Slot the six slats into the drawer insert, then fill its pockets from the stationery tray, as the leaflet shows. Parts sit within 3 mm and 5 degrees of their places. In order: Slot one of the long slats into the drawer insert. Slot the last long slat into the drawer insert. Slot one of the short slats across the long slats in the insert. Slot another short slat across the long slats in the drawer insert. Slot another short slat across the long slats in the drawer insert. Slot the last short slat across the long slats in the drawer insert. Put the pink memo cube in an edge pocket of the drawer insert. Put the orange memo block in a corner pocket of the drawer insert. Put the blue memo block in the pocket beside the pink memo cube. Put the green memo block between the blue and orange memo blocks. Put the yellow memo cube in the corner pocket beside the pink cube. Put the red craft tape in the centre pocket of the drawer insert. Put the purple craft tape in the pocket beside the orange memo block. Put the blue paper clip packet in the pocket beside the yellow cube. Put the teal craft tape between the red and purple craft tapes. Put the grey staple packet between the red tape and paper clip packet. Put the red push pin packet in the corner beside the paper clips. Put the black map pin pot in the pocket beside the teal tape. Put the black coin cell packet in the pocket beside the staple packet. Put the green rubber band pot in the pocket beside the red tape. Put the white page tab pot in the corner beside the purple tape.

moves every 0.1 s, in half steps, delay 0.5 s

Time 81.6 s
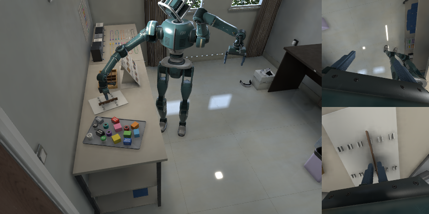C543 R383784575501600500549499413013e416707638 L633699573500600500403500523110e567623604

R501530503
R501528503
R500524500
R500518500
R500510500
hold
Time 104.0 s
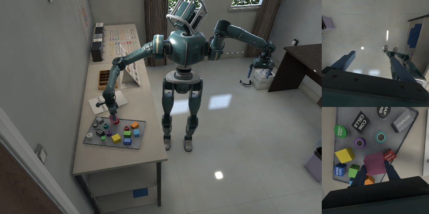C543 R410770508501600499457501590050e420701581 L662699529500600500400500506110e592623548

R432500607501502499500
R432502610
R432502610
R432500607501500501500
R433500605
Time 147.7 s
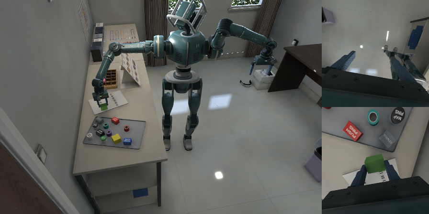C543 R384770539501600500408501461050e413681599 L668699540500600500400500498110e597623553

R485522516501494502500
R497516503
hold
hold
hold
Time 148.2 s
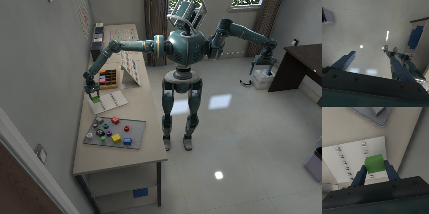C543 R363771561500600500416500445050e413678602 L668699540500600500400500498110e597623553

hold
B499500499
B496498491
B489496477
B482494462
R498500504 B475492449
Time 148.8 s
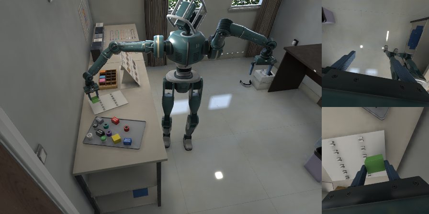C543 R361774563500600500418500443050e413680601 L668699540500600500400500498110e597623553

B470491439
B467490432
B467490430
B468490433
B471491439
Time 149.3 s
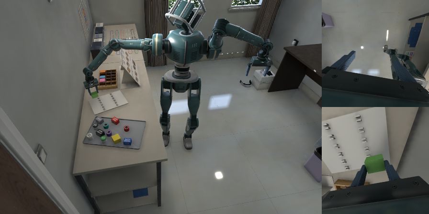C543 R356774585500600500413500450050e411680614 L659699535500600500400500507110e591623554

B476493449
B482495462
B489497477
hold
hold
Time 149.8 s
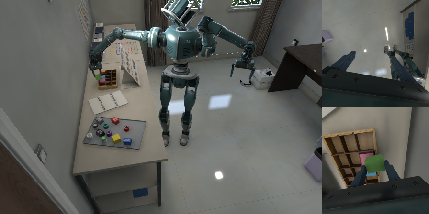C543 R349774653500600500404500474050e410680666 L630699528500600500405500532110e570623563

hold
hold
hold
hold
hold
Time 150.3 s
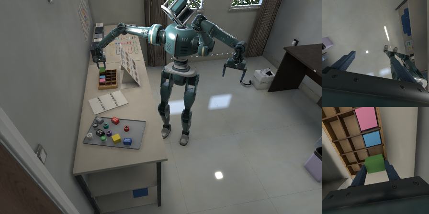C543 R352774679500600500401500483050e415680691 L620699527500600500409500541110e561623569

hold
hold
hold
hold
hold
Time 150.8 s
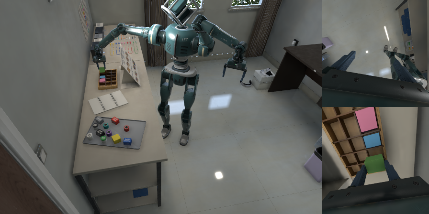C543 R352774678500600500401500483050e415680690 L620699527500600500409500541110e561623569

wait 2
R497510492
R496524485497500501500
R498536486
R499544493
R499546497
R500542500
R500532500
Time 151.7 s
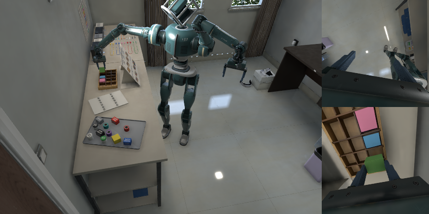C543 R352775678500600500401500483050e415681690 L620699527500600500409500541110e561623569

R500520500
R500510500
hold
R500500500500498500500
hold
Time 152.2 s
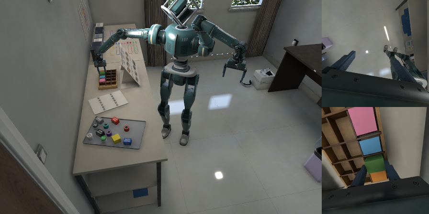C543 R351786676500600499401500483050e413690685 L620699527500600500409500541110e561623569

hold
hold
hold
R499500497
R497500497
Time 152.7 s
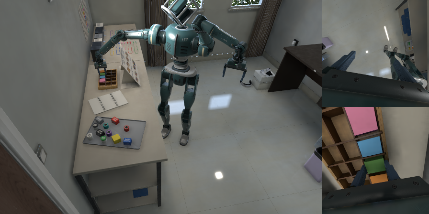C543 R351789676499600499402499483050e413692684 L620699527500600500409500541110e561623569

hold
R500500500500500500510
R500500500500500500507
hold
hold
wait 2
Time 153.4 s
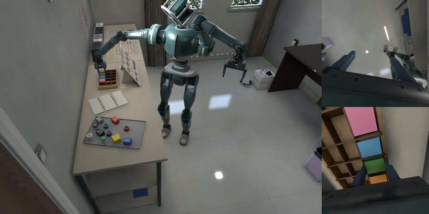C543 R351789675500600499402499482051e413693683 L620699527500600500409500541110e561623569

R500480500
R502456495
R510442467
R521448433500498500503
R530468402
R535492386500498500500
R536502378498496499500
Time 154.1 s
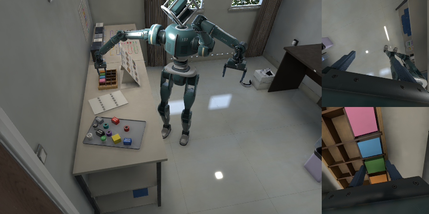C543 R351788675500600499402499482057e413691684 L620699527500600500409500541110e561623569

R535502378498496499500
R536502380500496500500
R538502379500496500503
R536502378500496500500
R536502378500496500500
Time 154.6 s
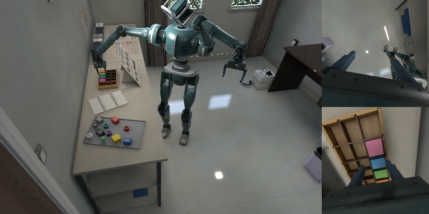C543 R357777656499600500402499481060e414684687 L620699527500600500409500541110e561623569

R537502376
R536502380500498500500
R536502378500496500500e504530412
R537502383500496500500e508522407
R533502390500496500500
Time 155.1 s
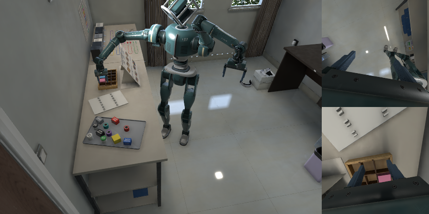C543 R367777623499600499403499477063e411693676 L620699527500600500409500541110e561623569

R530504402500496500500
R519514438
R508524473
R501518492
R501506498
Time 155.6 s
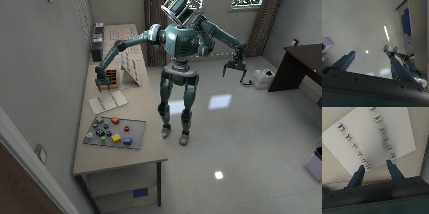C543 R377778590500600500403500475063e412703653 L620699527500600500409500541110e561623569

hold
hold
B501500501
B506503504
B516509511
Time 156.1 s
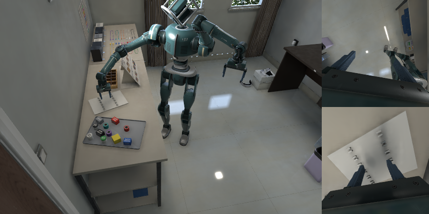C543 R382782575500600500404500473063e416707639 L620699527500600500409500541110e561623569

B527515519
B538521526
B546525532
B551528536
B554530538
B554531538
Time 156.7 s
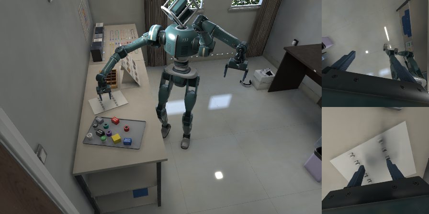C543 R383781567500600499404500471063e416707634 L623699524500600500408500539110e562623566

B552530537
B547527534
B540523530
B531517522
B521511515
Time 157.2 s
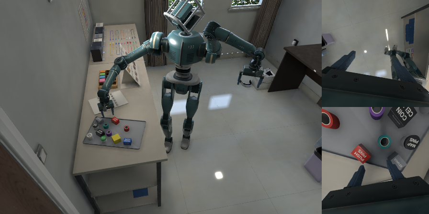C543 R399782516500600500409500459063e422707590 L642699505500600500404500526110e575623541

B510505507
hold
hold
hold
hold
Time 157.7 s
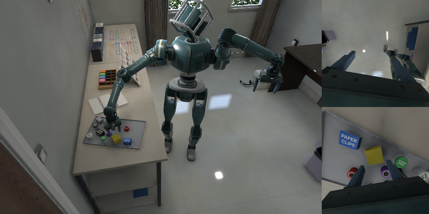C543 R418782475500600500414500449063e433707548 L660699490499600501401499516110e591623518

hold
hold
hold
hold
hold
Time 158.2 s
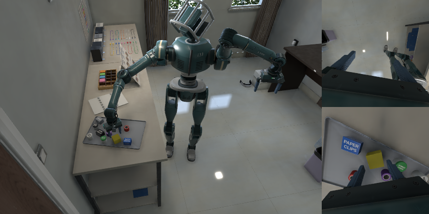C543 R418781473500600500414500448063e434707544 L661699490500600500401500515110e593623516

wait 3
R499520502
R499540504502500501500
R500542503
R500530500
R500516500
R500506500
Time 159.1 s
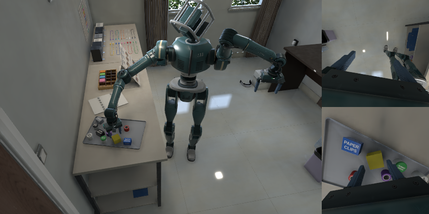C543 R419782473500600500414500448063e434707544 L661699490500600500401500515110e593623515

hold
hold
R500498500500500500460
R500498500500500500460
R500500500500500500460
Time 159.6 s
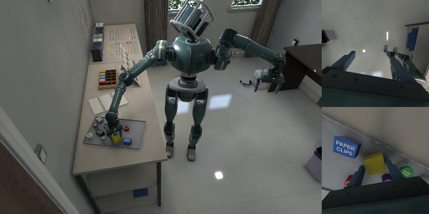C543 R419790473500600501415500448063e437711541 L661699490500600500401500515110e593623515

R500500500500500500460
R500500500500500500490
R500500500500500500490
R500500500500500500490
hold
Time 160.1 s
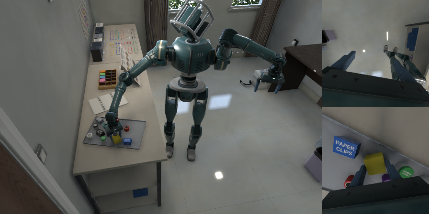C543 R418790473500600500414500448051e437711541 L661699490500600500401500515110e593623515

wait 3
R500480500
R500456500
R500432500
R498420506
R478428536500502500500
R456446570
R443474595500504497500
R435494607
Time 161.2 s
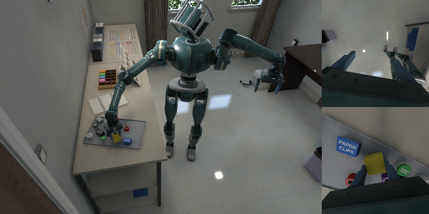C543 R418785473500600500415500448050e435709543 L661699490500600500401500515110e593623515

R433500610501504498500
R434500609
R435502607500504500500
R434502612500504500500
R434500612501504498500
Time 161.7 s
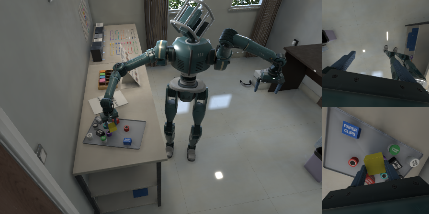C543 R410769487499600500414499450050e425700559 L661699490500600500401500515110e593623515

R434500609501504498500
R433500610502504501500
R434502609502504501500
R433500610500504500500
R434500609500504500500
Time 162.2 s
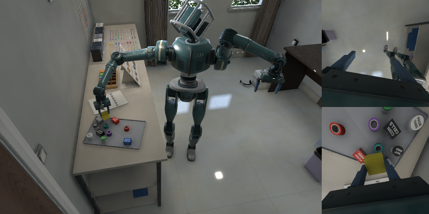C543 R392770517500600500412500452050e420689582 L661699490500600500401500515110e593623515

R437502601500504500500
R445504589
R465514559
R486522527
R496518507
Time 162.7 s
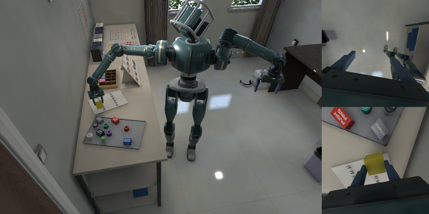C543 R374770547500600500410500456050e420679593 L661699490500600500401500515110e593623515

hold
hold
hold
R501500498500502500500 B498499495
B492496482
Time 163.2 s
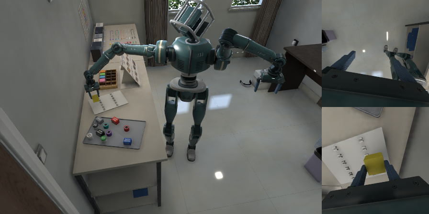C543 R362773566500600500410500457050e420679594 L661699490500600500401500515110e593623515

B485492464
B479488449
B476486441
R499500502 B475487442
B478489448
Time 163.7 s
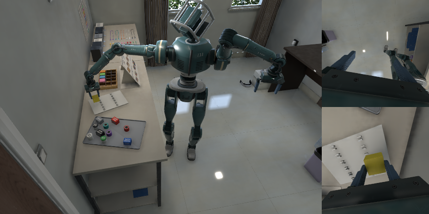C543 R362774568500600500409500459050e420680594 L660699489500600500401500516110e593623515

B484492461
B492495480
hold
hold
hold
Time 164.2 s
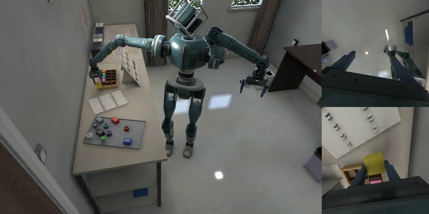C543 R358774620500600500403500478050e420680631 L634699484500600500406500535110e575623522

hold
hold
hold
hold
hold
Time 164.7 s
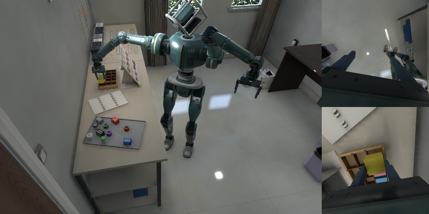C543 R359774634500600500401500483050e422680645 L628699483500600501408500540110e569623525

hold
hold
hold
hold
hold
hold
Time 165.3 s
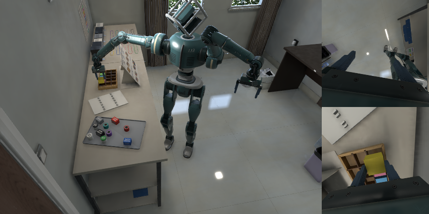C543 R359774634500600500401500483050e422680645 L628699483500600500408500540110e569623525

R499520497
R498540495498500499500
R500554496
R500556500
R500546500
R500530500
R500514500
R500504500
hold
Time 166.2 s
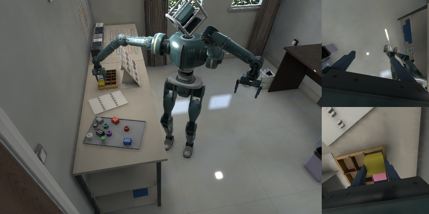C543 R359781633501600499401501483050e421686642 L628699483500600500408500540110e569623525

hold
hold
hold
hold
R500502500
R498504499
